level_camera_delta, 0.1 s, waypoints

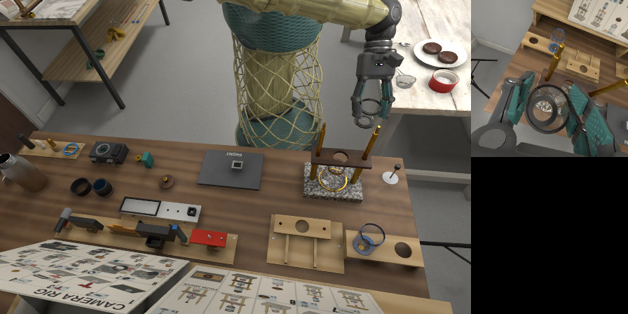R 299 573 526, -7 77 -63, -99 0 10, 54. Camera 846, -9 81 57, 99 11 0

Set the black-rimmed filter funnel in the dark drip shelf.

R449511484501504501490
